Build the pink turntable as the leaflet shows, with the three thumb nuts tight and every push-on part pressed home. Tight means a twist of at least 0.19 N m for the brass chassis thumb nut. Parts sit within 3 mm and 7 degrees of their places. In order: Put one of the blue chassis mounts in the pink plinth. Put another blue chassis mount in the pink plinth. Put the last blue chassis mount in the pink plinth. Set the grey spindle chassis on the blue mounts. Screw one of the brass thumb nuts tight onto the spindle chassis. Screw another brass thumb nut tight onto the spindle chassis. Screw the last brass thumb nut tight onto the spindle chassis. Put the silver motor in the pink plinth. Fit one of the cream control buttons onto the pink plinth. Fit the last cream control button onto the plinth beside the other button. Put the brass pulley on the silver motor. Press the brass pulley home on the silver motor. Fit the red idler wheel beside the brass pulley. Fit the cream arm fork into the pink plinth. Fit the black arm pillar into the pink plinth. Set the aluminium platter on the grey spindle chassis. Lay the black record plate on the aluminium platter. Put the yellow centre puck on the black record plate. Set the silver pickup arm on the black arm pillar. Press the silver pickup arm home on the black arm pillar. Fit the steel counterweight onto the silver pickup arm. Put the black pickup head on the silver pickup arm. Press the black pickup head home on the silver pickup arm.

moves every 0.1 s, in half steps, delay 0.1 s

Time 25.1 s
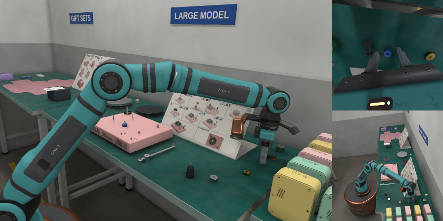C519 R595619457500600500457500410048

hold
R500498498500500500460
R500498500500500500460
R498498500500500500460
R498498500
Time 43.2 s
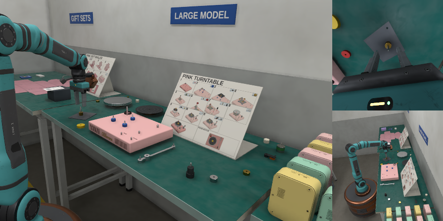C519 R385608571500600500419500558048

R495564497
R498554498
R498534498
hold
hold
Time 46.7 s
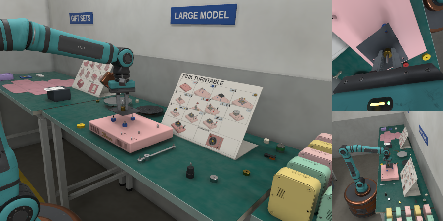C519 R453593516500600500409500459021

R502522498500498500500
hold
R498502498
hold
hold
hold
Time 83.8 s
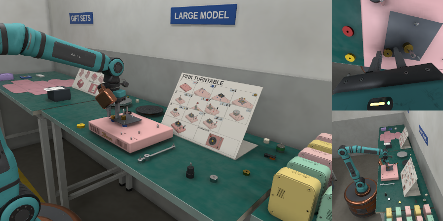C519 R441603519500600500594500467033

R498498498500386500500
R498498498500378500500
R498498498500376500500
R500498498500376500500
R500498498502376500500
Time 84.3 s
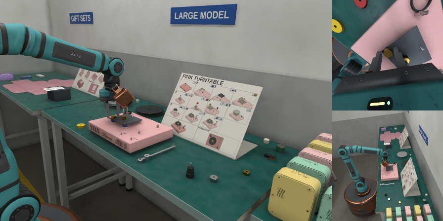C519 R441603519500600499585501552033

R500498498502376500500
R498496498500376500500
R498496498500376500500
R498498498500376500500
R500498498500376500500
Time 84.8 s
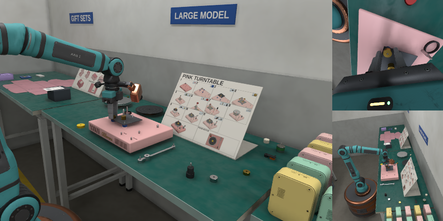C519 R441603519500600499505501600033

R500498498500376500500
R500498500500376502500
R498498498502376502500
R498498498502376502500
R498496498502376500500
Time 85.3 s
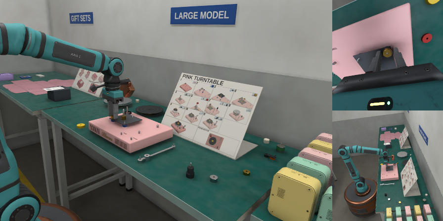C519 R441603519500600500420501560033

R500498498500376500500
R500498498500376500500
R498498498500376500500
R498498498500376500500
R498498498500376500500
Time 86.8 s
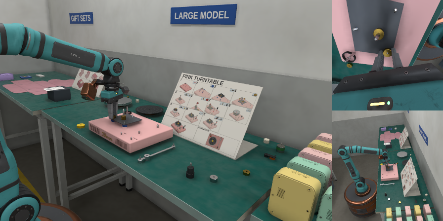C519 R441603519500600500462500407023

R500496500500544500500
R500496500500584500500
R500496498500614500500
R500496498500624500500
R500496498500626500500
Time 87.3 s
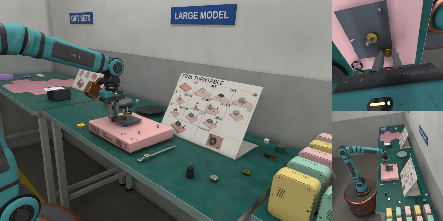C519 R441603519500600500421500438023

R500496498500624500500
R498496498500624498500
R498496498500624498500
R498496498500624498500
R498496498500624498500
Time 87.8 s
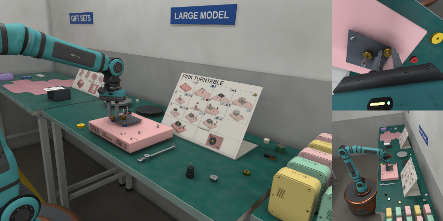C519 R441603519500600500405500531023

R498496498500624498500
R498496498500624498500
R498496498500624498500
R496496499500624498500
R496496499500624498500
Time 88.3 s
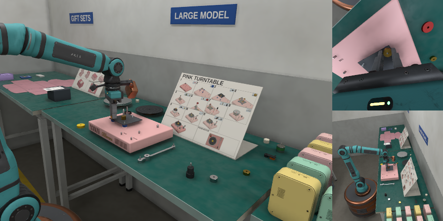C519 R441603519500600500472500596023

R496496499500624500500
R496496499500624500500
R496496499500624500500
R496496501500624500500
R496496501500624500500
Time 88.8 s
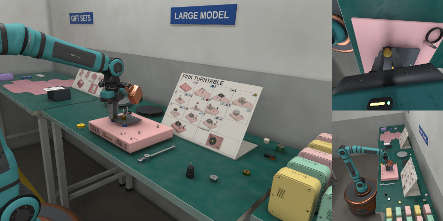C519 R441603519500600500564500577023

R496496501500624500500
R496496501500626500500
R498496498500626502500
R498496498500620502500
R497496497500584502500
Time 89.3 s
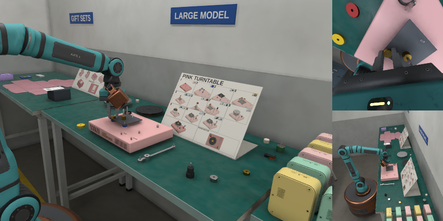C519 R441603520500600500600500492023

hold
hold
R496498499500504500500
hold
hold
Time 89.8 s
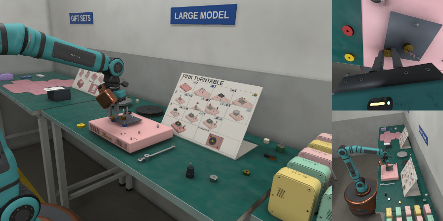C519 R441603519500600500594500465022

hold
R498498498500500502514
hold
hold
hold
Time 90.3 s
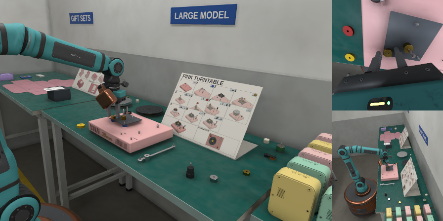C519 R441603519499600500594501465036

R498496498
R498486498
R498474500500500498514
R496460509500494498500
R493456522500488500500
R488470548500474500500
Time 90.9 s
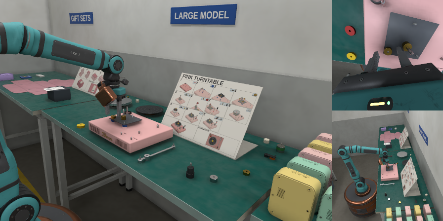C519 R440598520500600500594500467050

R484492577500462500500
R476514606500446500500
R474526624500436500500
R477530632500428500500
R490532633500422502500
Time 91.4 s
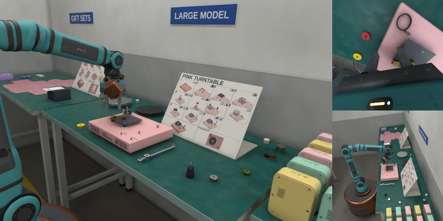C519 R437598541500600499600500503050

R510534621502416502500
R527536605502416502500
R537532586502422500500
R538528570502432500500
R531526549502448500500
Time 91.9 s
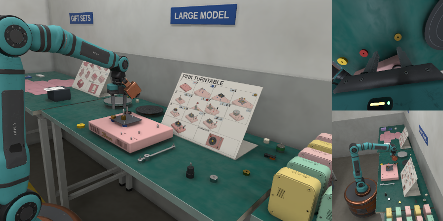C519 R441606566499600499579501561050

R521524530502466500500
R509516514
R503508505502494500500
hold
hold
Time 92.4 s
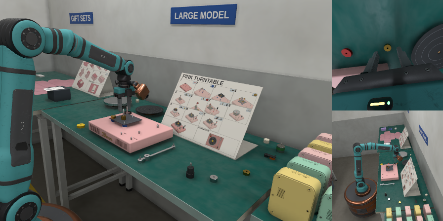C519 R445611572499600499565501576050

hold
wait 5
R497510497
R497522497
R496538499
R498542498
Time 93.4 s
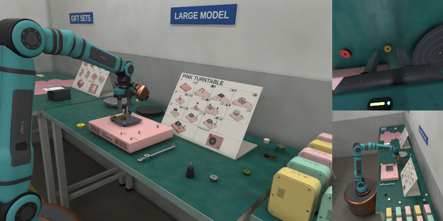C519 R445614571499600500565501576050

R498534498
hold
hold
hold
R498498498500500498460
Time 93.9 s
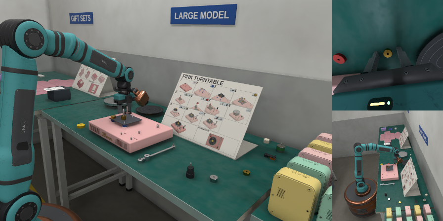C519 R445619572499600500565501576050

R498498498500500498460
R498498498500500500460
R500496498500500500477
hold
hold
hold
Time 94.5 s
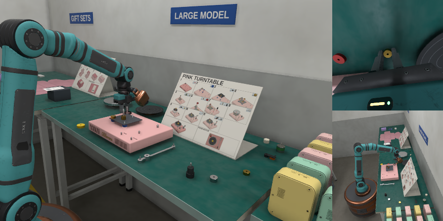C519 R445619572500600499565501576023

hold
R498484498
R500470498500498500500
R503448495500488500500
R509436494500476500500
R514442491500456500500
R522454487502438500500
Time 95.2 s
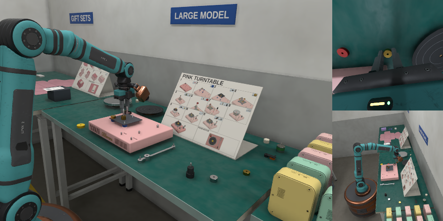C519 R446611571500600499557501582023

R527470484500422500500
R531478483500414500500
R531482481500410500500
R530484479500410500500
R527482476502410500500
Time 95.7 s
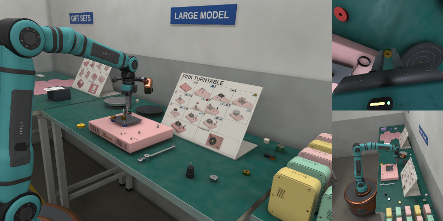C519 R453605568500600499498501600023

R527484476502410500500
R525484474500408500500
R523484473500408500500
R520484469500408500500
R519482467500408500500
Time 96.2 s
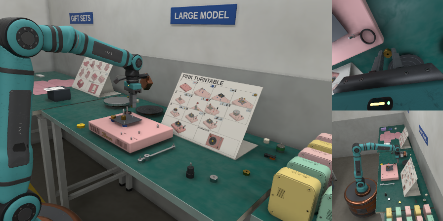C519 R459602562500600500433500574023

R517484466500408500500
R517484464500408500500
R512484461500410500500
R510482459500410500500
R509482457500408500500
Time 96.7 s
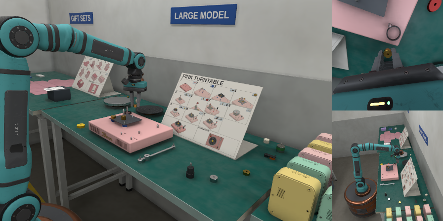C519 R462599554501600500401501511023

R509482457500408500500
R506482454498408500500
R504484452498408500500
R502484451498408500500
R499484449500408500500
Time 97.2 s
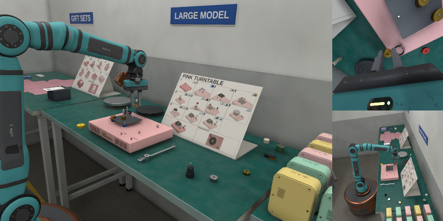C519 R464596544500600500418500442023

R496482446500408500500
R496484444500410500500
R494484444498410500500
R496484444498412500500
R495488450500422500500
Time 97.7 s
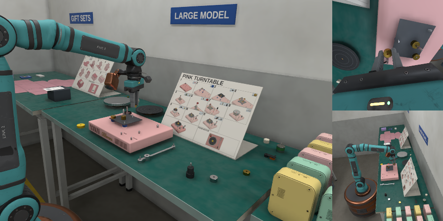C519 R463593532500600500476500403023

R495496458500436500500
R496514472500458500500
R499526484498476500500
R498528492500490500500
R497524497
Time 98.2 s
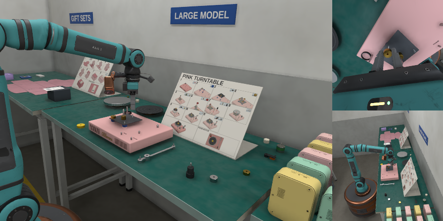C519 R463595525499600500515500401023

R497512497
R498504498500498498500
hold
hold
hold
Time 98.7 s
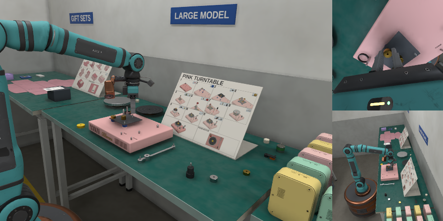C519 R463598525500600500517500401023

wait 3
R500506498
R500514498
R500522498
R498524498
R498516498
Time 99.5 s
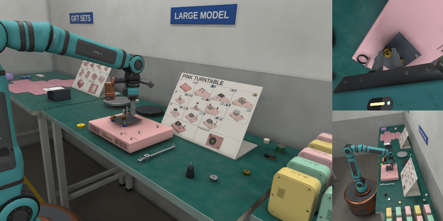C519 R463601525500600500517500401023

R498506498502508500500
R498502498500546500500
R498502498500590500500
R497502497500620500500
R497502497502630500500
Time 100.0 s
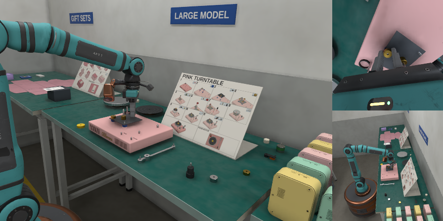C519 R463602525500600500483500402023

R497502497502632500500
R497502497500632500500
R498502498500632500500
R498502498500632500500
R498502498502632500500
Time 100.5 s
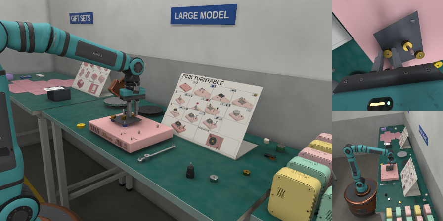C519 R463602525500600500407500464023

R498502498500632498500
R498502498500632498500
R498502498500632498500
R498502498500632498500
R498502498500632498500
